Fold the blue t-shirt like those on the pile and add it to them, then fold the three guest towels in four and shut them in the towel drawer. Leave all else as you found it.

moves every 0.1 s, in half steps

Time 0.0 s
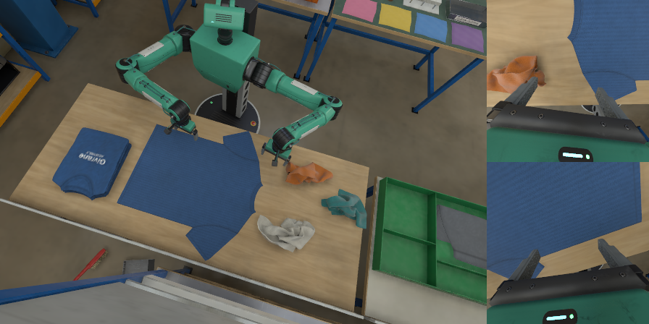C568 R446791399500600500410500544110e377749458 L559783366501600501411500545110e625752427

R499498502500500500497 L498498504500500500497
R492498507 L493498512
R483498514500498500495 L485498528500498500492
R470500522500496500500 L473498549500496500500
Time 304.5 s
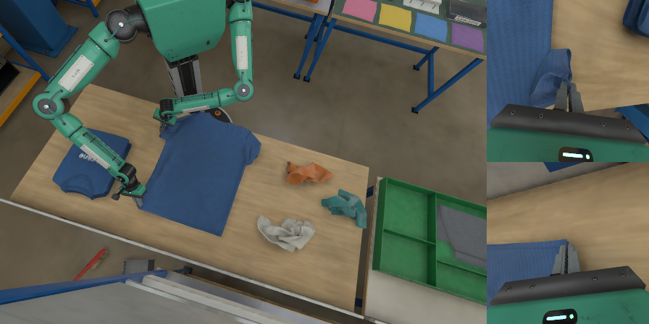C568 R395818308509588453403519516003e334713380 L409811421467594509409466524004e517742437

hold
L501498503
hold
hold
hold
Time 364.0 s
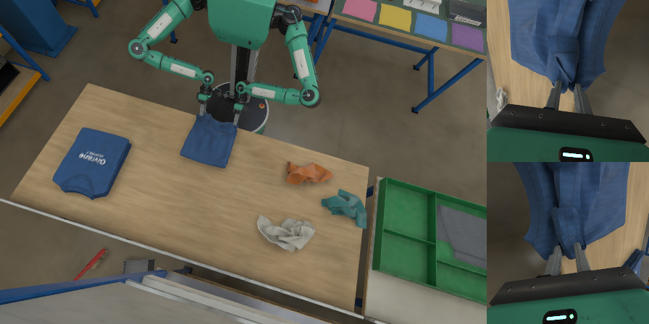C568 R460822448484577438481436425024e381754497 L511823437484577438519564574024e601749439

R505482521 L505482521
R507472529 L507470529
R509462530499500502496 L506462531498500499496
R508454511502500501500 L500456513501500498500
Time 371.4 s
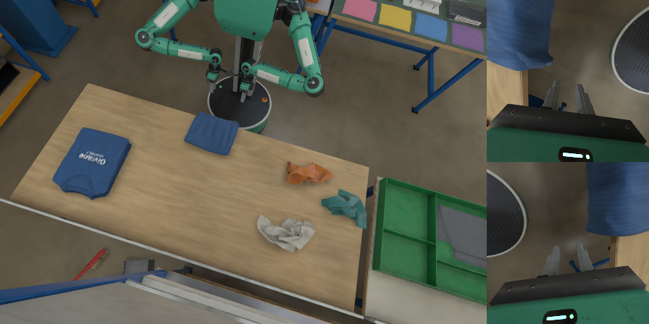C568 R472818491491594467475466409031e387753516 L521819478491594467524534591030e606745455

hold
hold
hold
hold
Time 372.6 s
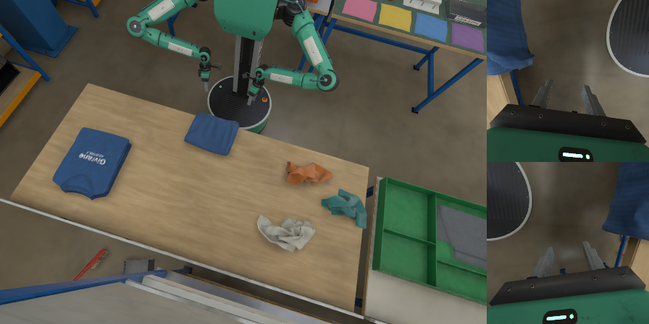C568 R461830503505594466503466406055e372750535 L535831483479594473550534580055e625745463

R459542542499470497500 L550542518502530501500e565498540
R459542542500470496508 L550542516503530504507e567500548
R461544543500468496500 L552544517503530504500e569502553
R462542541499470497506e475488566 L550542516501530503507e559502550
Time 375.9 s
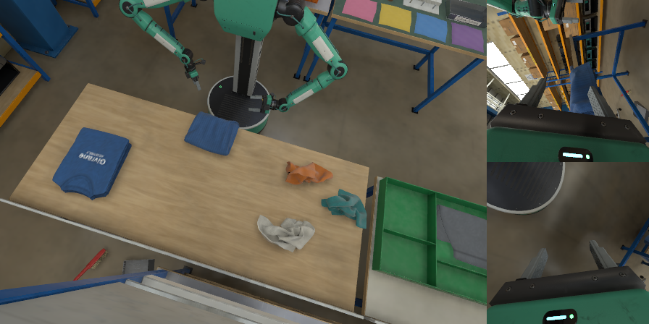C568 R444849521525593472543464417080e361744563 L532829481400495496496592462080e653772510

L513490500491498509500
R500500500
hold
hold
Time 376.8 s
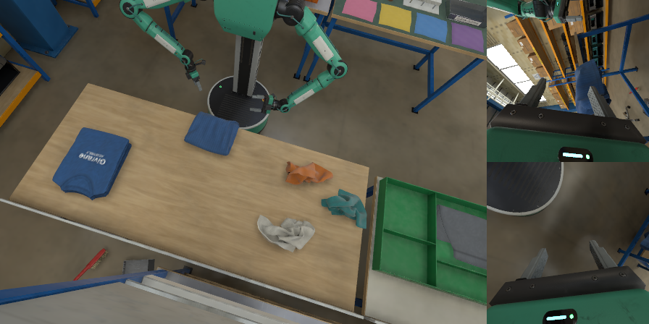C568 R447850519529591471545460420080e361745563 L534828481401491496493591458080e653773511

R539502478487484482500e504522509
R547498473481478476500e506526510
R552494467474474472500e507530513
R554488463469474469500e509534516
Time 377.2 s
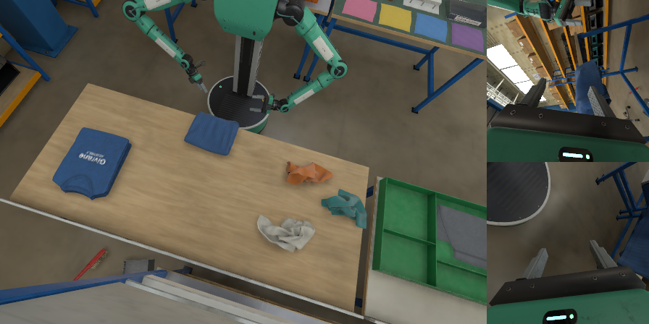C568 R457850512550579464548440436080e363751565 L534828481401491496493591458080e653773511

R552480462463474467500e510536524
R548472462459474466500e513540527
R540466465454476468500
R527460467449480468500
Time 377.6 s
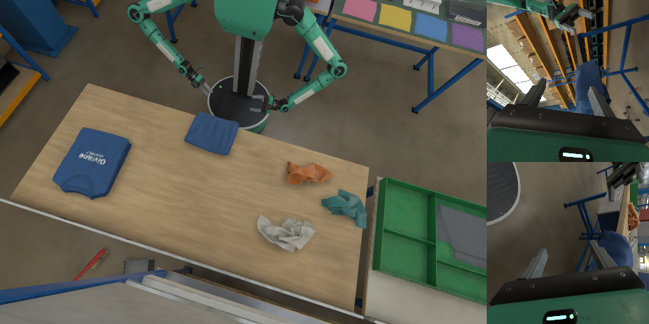C568 R466844504574551456540414468080e365759570 L534828481401491496493591458080e653773511

R513456475445484471500
R501456482446488473500
R490458490447492476500
R481460494450498480500
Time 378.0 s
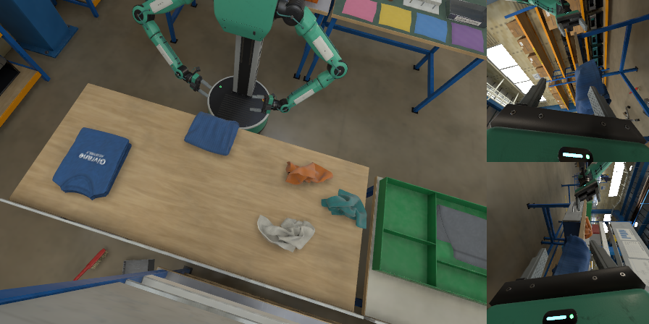C568 R466835500585517449524403508080e369767578 L534828481401491496493591458080e653773511

R475464500454500484500
R472470505459502487500
R475476509465504488500
R479482509475504491500
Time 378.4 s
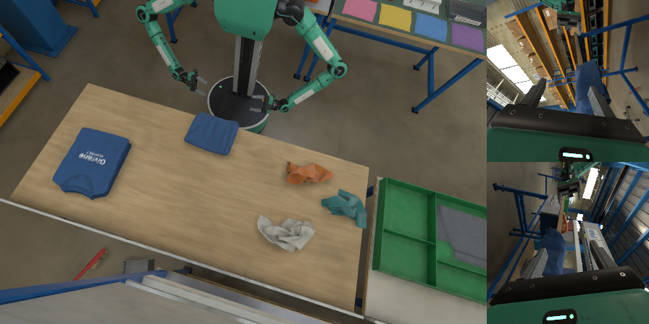C568 R460829501584494447515408535080e371771584 L534828481401491496493591458080e653773511

R485486506482502495500e508510515
R494492503
hold
hold
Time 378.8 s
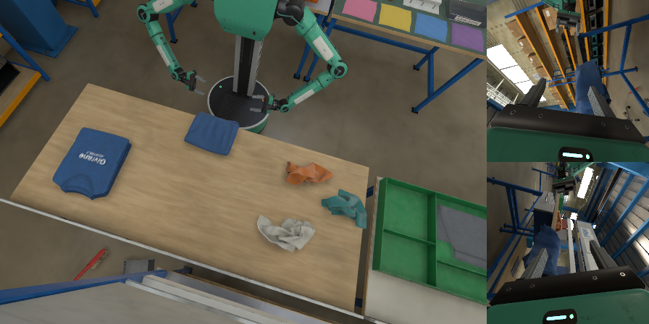C568 R459827502584490447514409540080e372772586 L534828481401491496493591458080e653773511

R497506494496502500500 L500504491495498502500
R492512482488504501500 L500510479488496505500
R489518469482506504500 L497518469485494508500
R487522461479508505500 L496524461480492507500
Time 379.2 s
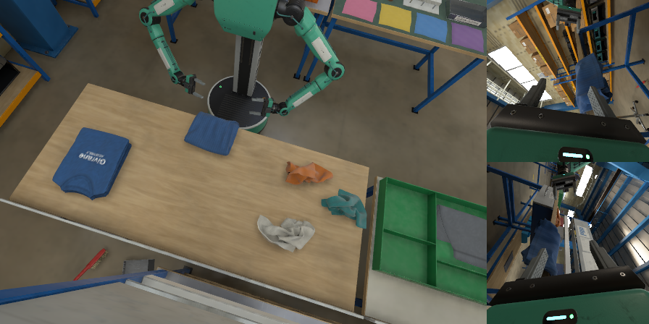C568 R457830498583486446516413547080e374776585 L534831477401487494492587451080e651776511

R483528456477510506500 L496526452477490508500
R482530454474510506500 L495528450476490507500
R483530452474510506500 L495528450475490509500
R483530452474512506500 L496528448475488509500
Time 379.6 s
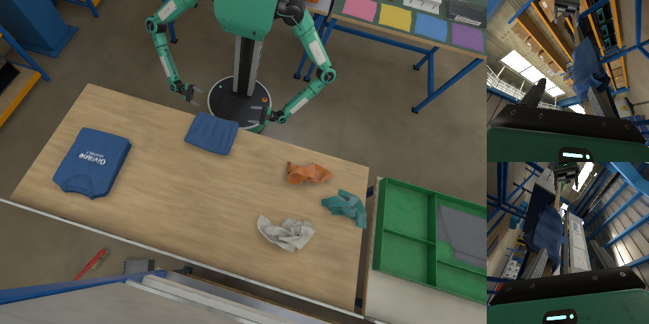C568 R453837487580479443523424561080e382785580 L533837466403480490491576436080e642786511

R483530452474512506500 L496528448475488509500
R483530452475510505500e540538456 L495528450475490509500e445536484
R484526455477510506500e542534452 L496528452476490507500e444532481
R486524458478510506500 L497524455478490506500
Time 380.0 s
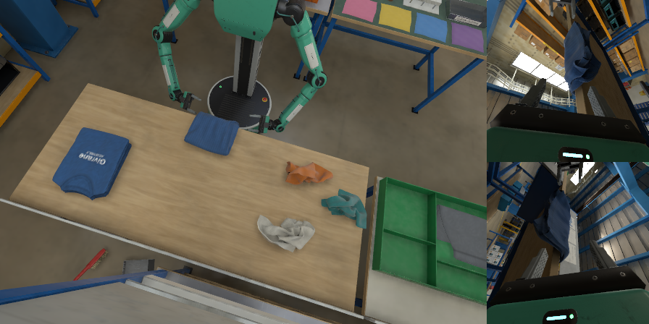C568 R449843477576471442531438572080e391794571 L532844455405471487492562422080e630794508

R490520467482508504500 L496518466481492506500
R492514477487504502500 L497512476486494504500
R495506488495502502500 L499506488
R499500497497502501500
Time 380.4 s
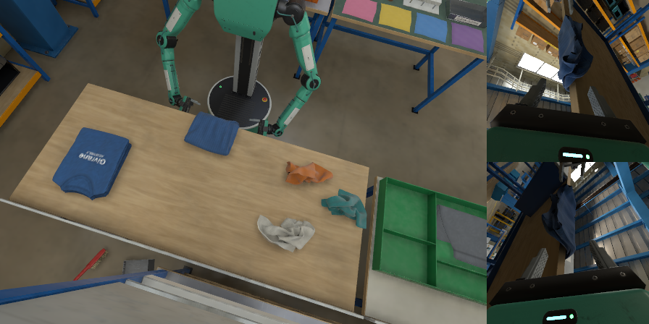C568 R447847471575467442535446577080e397798565 L531847449407467486493553416080e622798506

hold
hold
R507498495499500502505 L492498498497500501504
R515496490496500500513 L481498497495500502513
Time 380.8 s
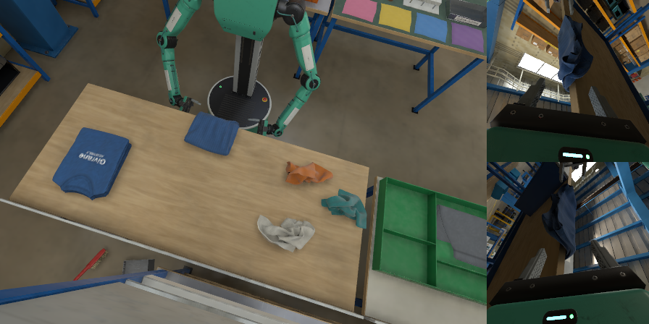C568 R448847471575467442536447577085e397798565 L531847449407467486493553415084e622798506

R521494482493500501500 L471494495494500503500
R528492477493500501503 L463492496494498503503
R532490474493502501500 L459492496494498503500
R535488473494502499500 L457490495
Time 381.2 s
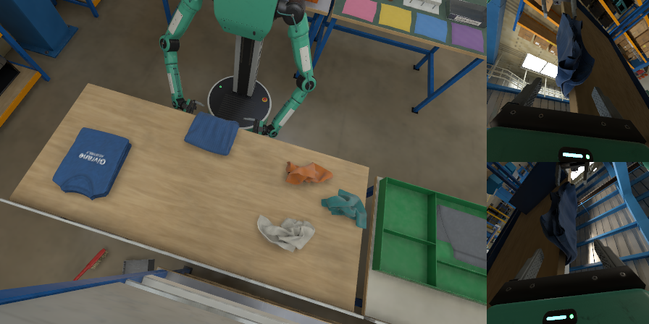C568 R453846466574464444536451579096e402800561 L523846447408464487493549413096e616800505

R537484474 L455484494497500501500
R537482474 L455482494
R533482477 L459482496
R529482479e502498483 L465482497
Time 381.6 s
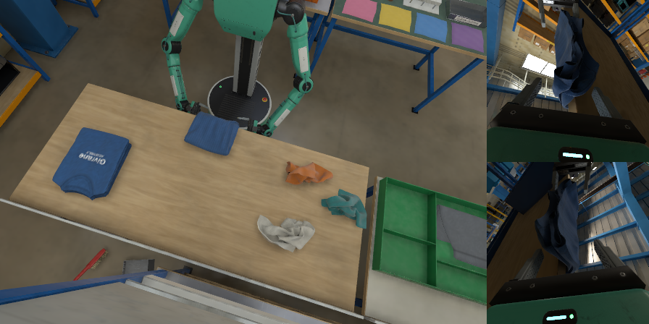C568 R462842459574463444536452580096e405802558 L513843446408463488493547412096e612802503

R525482484 L473482499
R516486491 L479486500
R508494498
R503496499
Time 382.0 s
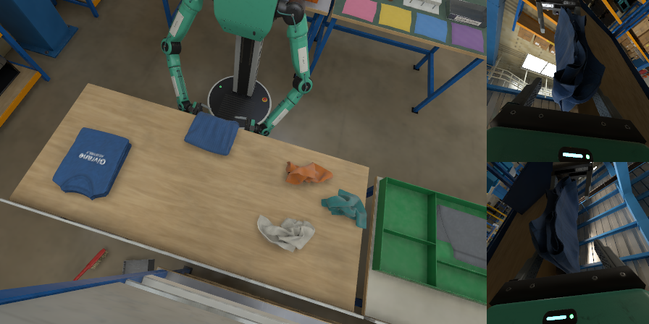C568 R465840457574463444536452580096e405801556 L509841445408463488493548412096e611802503

hold
R501498503
R501498503499500502488 L501498503500500500488
R500496504 L500496504
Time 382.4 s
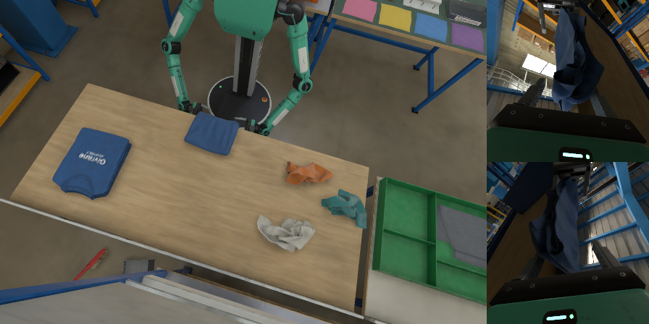C568 R465840457574463444537453580084e405801556 L509841446408463488493548412084e611802503

R502496505500500500481 L502494505500500500486
R502496508 L503494506e505494496
R502494508500500500486 L502494508500500500486
R501494507 L501494507
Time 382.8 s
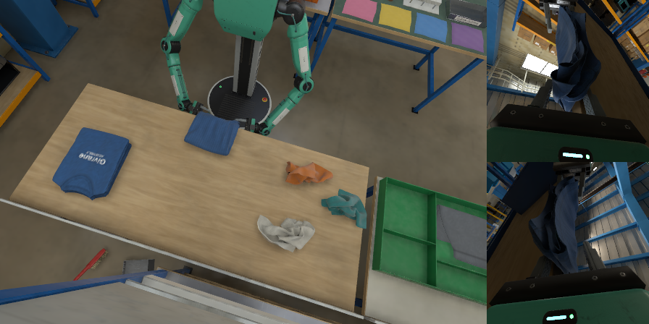C568 R465839458574463444537452580057e404801557 L510840447408463487493548412056e612801503

R501494507500500500486 L501496507500500500490
R501494507 L503494506500500500486
R502494505500500500486 L502494508500500500490
R502494505 L502496505500500500490
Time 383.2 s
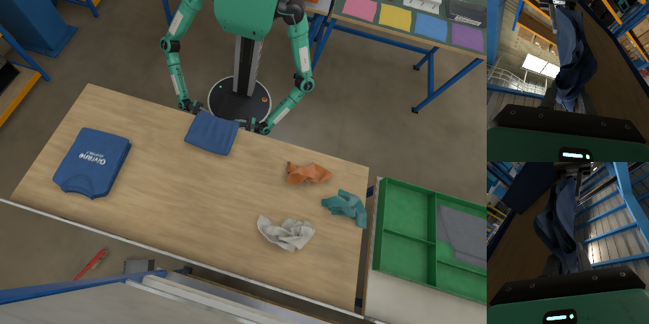C568 R465838459574463444537452580029e403801559 L510839448408463487493548413032e614801504

L501496503500500500490
R501498503 L501496503
hold
hold
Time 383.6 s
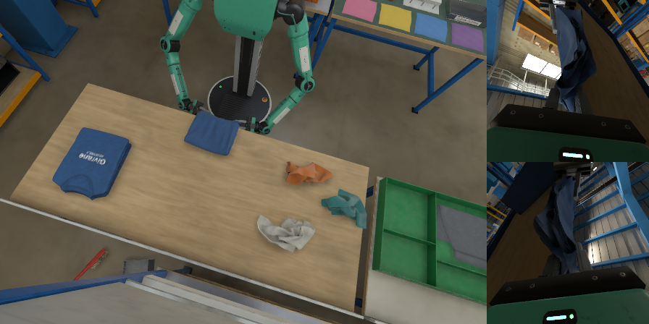C568 R465838460574463444537452580029e403800559 L510839448408463487493548413026e614801504

R501498503500500500490 L500498500499500502490
R501498503500500500490 L500498500499500502490
R499498502500500500495 L499498502500500500497
hold
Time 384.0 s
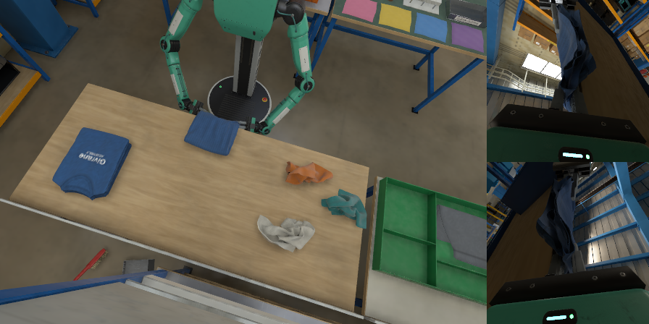C568 R465838460574463444537452580014e403800559 L510839448408463487493548413013e614801504

hold
hold
R502498501500500500493 L502498501500500500493
R502498501500500500493 L502498501500500500493
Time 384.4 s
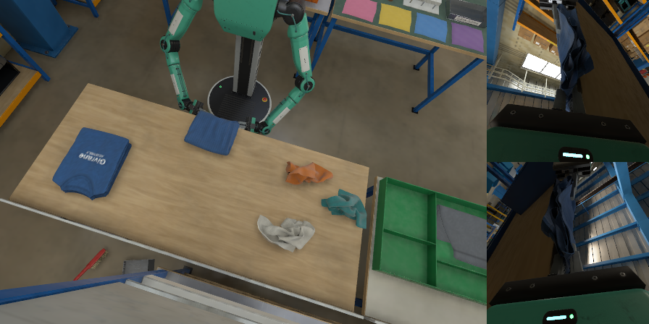C568 R465838460574463444537452580008e403800559 L510839448408463487493548413007e614801504

hold
hold
hold
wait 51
R502492505505498498500 L501492507505500498500
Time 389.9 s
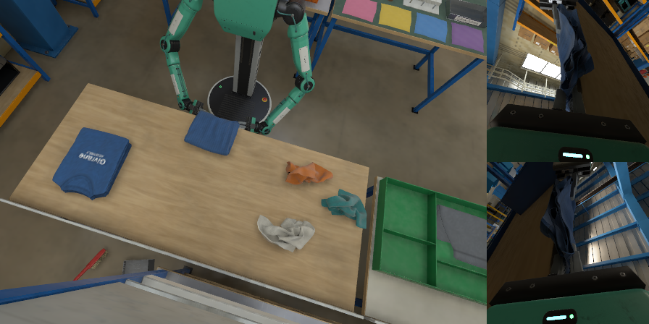C568 R465838460574463444537452580008e403800559 L510839448408463487493548413007e614801504

R501486510513498498500 L503486511512500495500
R503478515520500497500 L505478516518502492500
R503474520525500495500 L506474519525502491500
R504472518531498494500 L506472519530502491500
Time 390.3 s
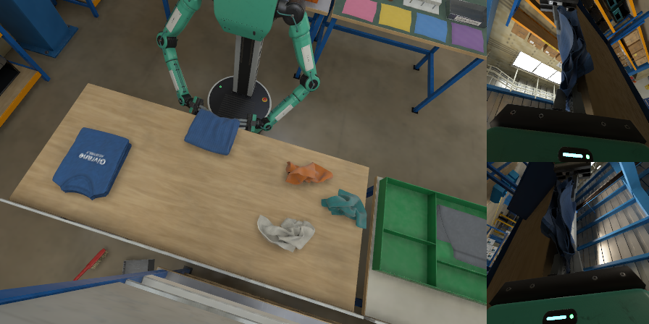C568 R466834462574470440535440572008e397797565 L511835451406470484495560420007e622798506

R503470515533498493500 L505472516531502489500
R502472513533498493500 L504472514531502489500
R501474510533498493500 L503474511533502490500
R501476507532496492500 L502476505533502490500
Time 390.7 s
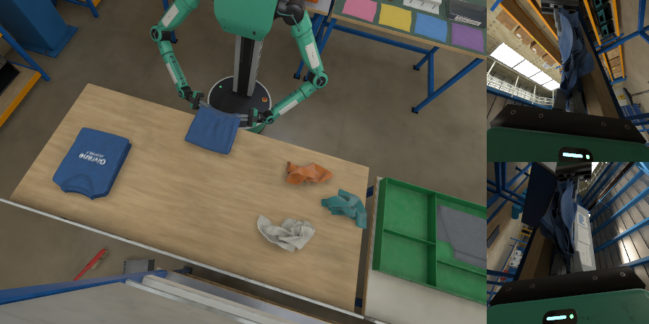C568 R467828465573482434530422555008e388791570 L511829453404482479499577437007e632791506

R502478505532496492500 L501476503533502490500e529466479
R501480503532498492500 L502478505533502490500e528466479
R500480504533498493500 L503480504533502490500e524466481
R502480505533498493500 L503480504532502492500e520466479
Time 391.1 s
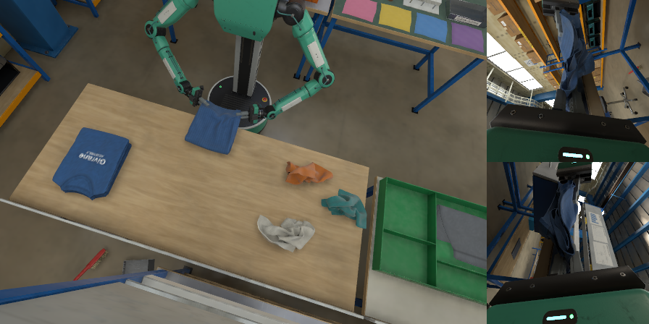C568 R467824465574494433525409535008e381784570 L512825454403494478505591458007e638784503

R501478503532498492500 L500480504532502492500
R499480502532498492500 L501480503533502490500
R499478502533498493500 L501476503533502490500
R499474502533498493500 L501474503533502490500
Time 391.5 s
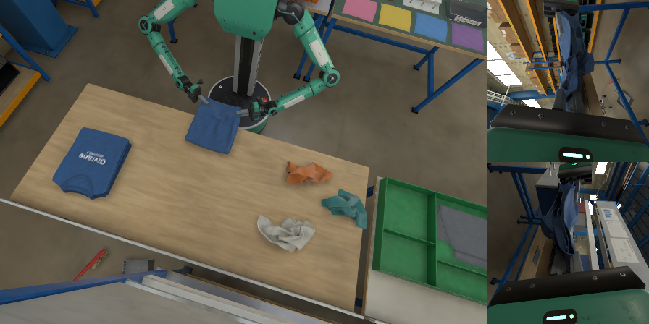C568 R467820466575507434519402512008e375776568 L512820454402506479510598481007e642776497

R499470502533498490500 L500472500532502492500
R501468498532498488500 L499468497531502494500
R498464495532498488500 L500462496532502495500
R498460492531496489500 L499458493535502494500
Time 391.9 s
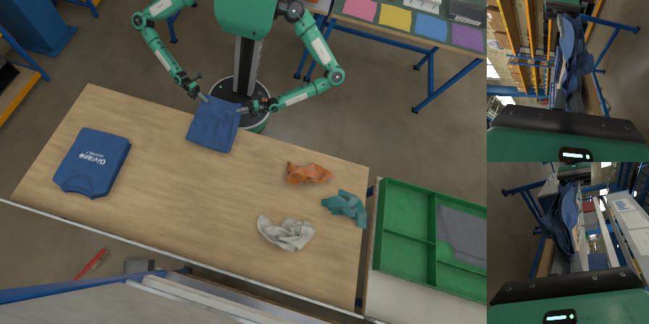C568 R467814465576515437511401490008e370766562 L511815454403515483515599502007e645765490

R495458488531498489500e476426448 L497458489534502496500
R494456485532498488500e479420446 L496456486532500495500
R495454484532498488500 L495454484532502495500
R495452484531498489500 L495450484532502495500
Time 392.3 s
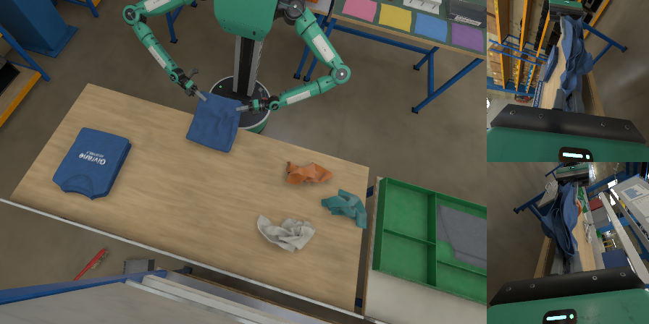C568 R466804461579523443502406465008e365749552 L511804450403523489519594530007e644750479

R494452481533498490500 L494450481532502495500
R494450478533498489500 L494450481534502496500
R493452476532500488500 L494452478534500496500
R490450472531502489500 L493450471532498495500
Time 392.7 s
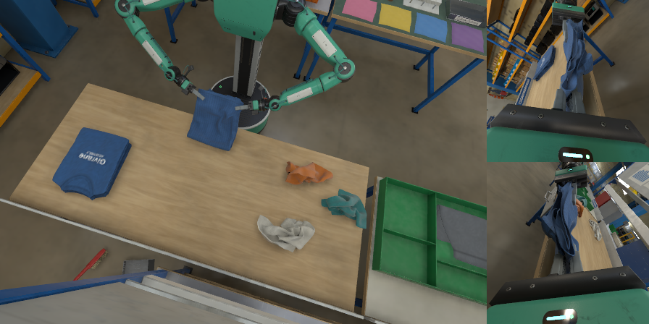C568 R465795457581528449495416445008e364731541 L509796446404528496522584550007e640732470

R489448467531502489500 L491448466532498495500
R488446459532502488500e513448468 L488444459534496496500e454406464
R487446452530504487500e528416449 L486444454534496496500e468446478
R484448450530504487500e536408442 L485446451531496497500e449422472
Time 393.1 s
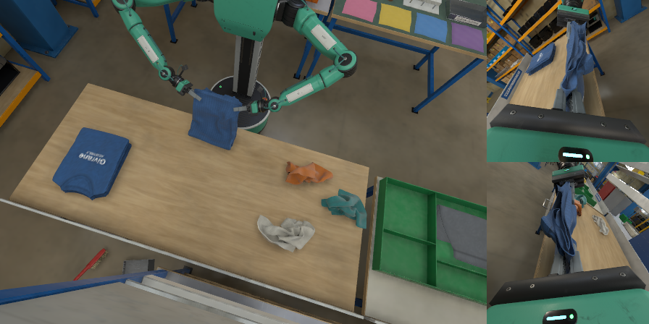C568 R462783448584532455486434426008e368714532 L507783436405532502524566572007e633716464

R487444445529504488500e531434455 L489450449533496497500e440416472
R485452448532504488500e526462464 L485446444531496497500e450444480
R486454447532504488500e526472464 L485454448532498495500e458468484
R488458443531502489500e531478460 L485456444532498495500e455474482
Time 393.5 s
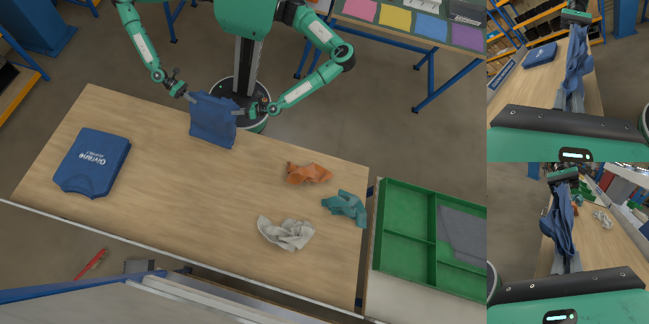C568 R459772435586534461478455414008e374702525 L504773423406534508523546586007e623702459

R486464442533502490500e533486456 L484464441533498493500e450486480
R483468439533502490500e534496455 L483468439533500493500e448496479
R484470437530502491500e535506453 L483470439531500494500e446506478
R485472440530500491500e537516452 L482470440531498494500e447514476
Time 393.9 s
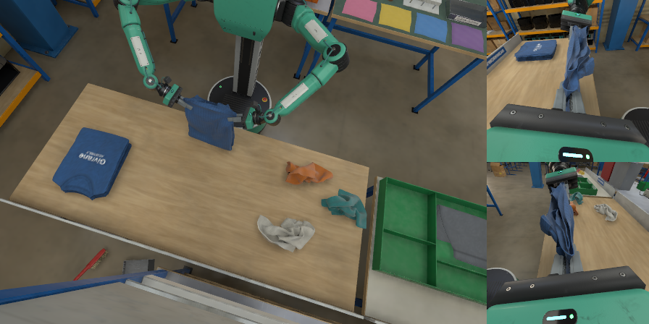C568 R455766421588536468475478406008e381700516 L500766410408536516525522594007e613700455

R486468442532500492500e537522452 L483466443532498492500e444518477
R488462450532500492500e534522457 L487462452532500492500e449520481
R491454461529500493500e532518463 L490456460529500493500e451512485
R493442471522502494500 L493442471522500496500e462500491
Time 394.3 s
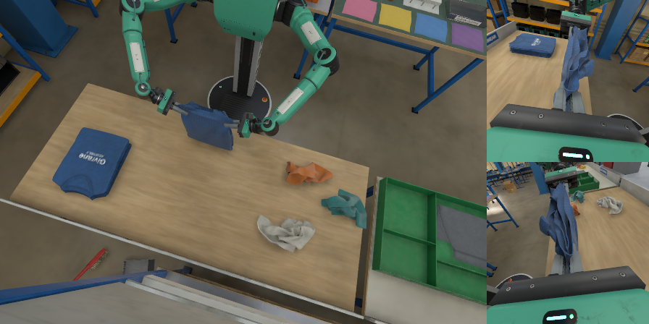C568 R452758410590538478475502403008e388703508 L497759398410537524525498597007e603702451

R494430478515502494500 L493430480515500497500e472496494
R496428486511500497500 L496428486511500497500
R498434492508500498500 L498432492508500498500
R498446495505500498500 L499446497507500499500
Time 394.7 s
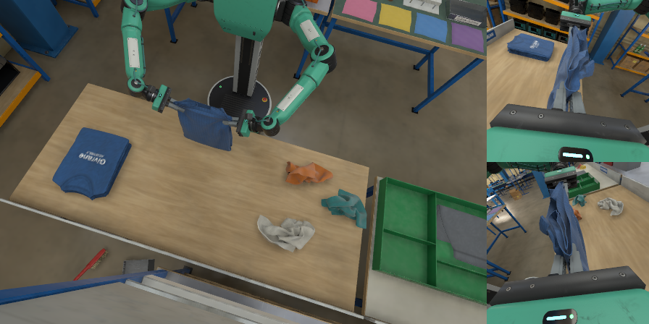C568 R451744405591537481475512404008e391698506 L496745394411537528525488596007e599698451

R500460500504500497500 L500460500
R502478501 L500478500
R501492503 L501490503
hold
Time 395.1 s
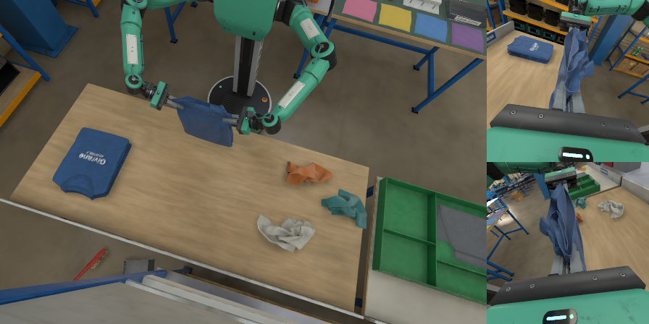C568 R451739405591536481475513404008e392696506 L496739393411537528525487596007e599696452

hold
R500498504502500501500
hold
hold
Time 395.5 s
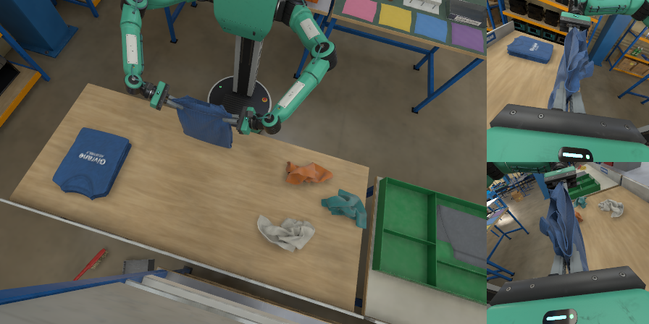C568 R451739405591537482475514404008e392696506 L496739393411537528525487596007e599696452

R501498503 L502498505
hold
hold
hold
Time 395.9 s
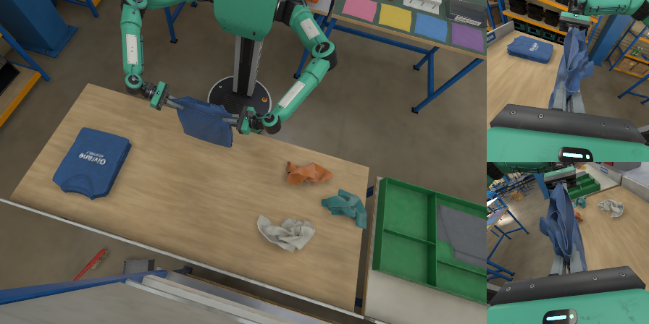C568 R451739405591537482475514404008e392696506 L496739393411537528525487596007e599695452

hold
hold
hold
hold
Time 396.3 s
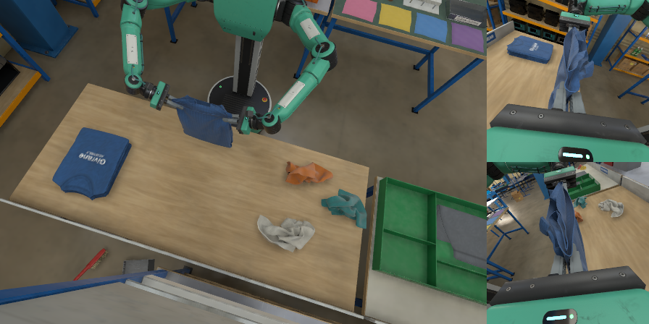C568 R451739405591537482475514404008e392696506 L496739393411537528525487596007e599695452

hold
hold
R503498515 L501498514
R502498530 L502498530503500499500
R501496544 L505496546
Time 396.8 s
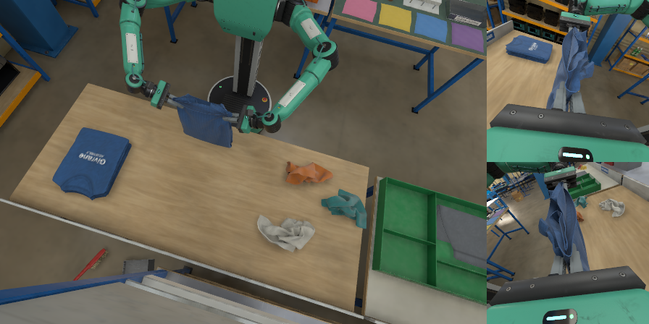C568 R451739407591537482475514404008e390695508 L496740396411537529525486596007e601695453

R504496556501500498500 L505496557
R504498564 L507498563
R503500565 L507498567
R503498565502500501500e465502544 L507498567
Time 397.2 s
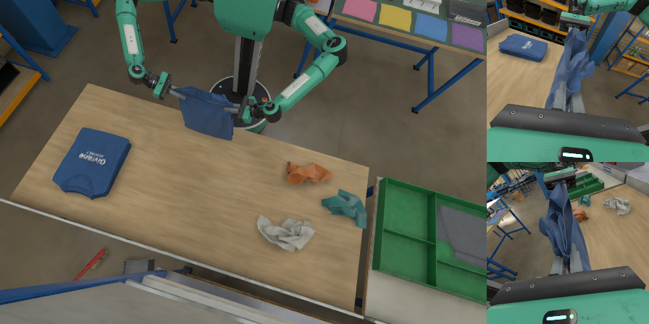C568 R452739420591536481475514404008e382692518 L497739409411537528525486596007e611691456

R504498568 L506500569e528486515
R504498568 L506500569503502499500
R504498568503500499500 L506498569
R505498566 L507500567
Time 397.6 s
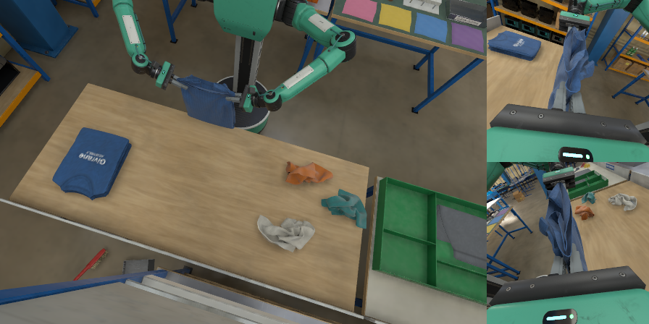C568 R452739435591537481474515405008e374691529 L498740424412537529525485596007e619688461

R505498566 L507498567
R506500569 L507498567
R506500569e473520547 L507500567503500499500
R504498568503500499500 L506498569
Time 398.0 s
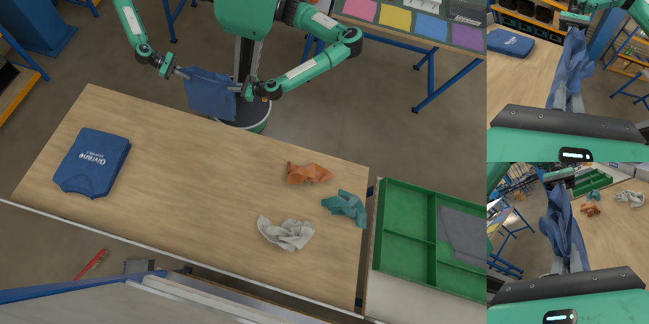C568 R454739447591537481474515405008e367692541 L499740436412537529525485596007e625687465

R502498567 L506498569
R505498566 L507498567
R507498567e481518547 L507500567
R505498566e480528550 L507500567
